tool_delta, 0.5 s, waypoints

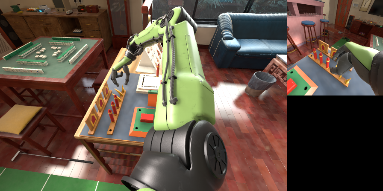R -121 434 516, 4 92 -40, -98 -3 -18, 28, tips 15 26 125, 23 69 126, 6 68 126, -10 40 66. Base. Head -62 46. Camera 607, -1 72 70, 100 1 0

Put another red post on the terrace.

R612570568514496449501t500500500i500500500m500501500r500501500
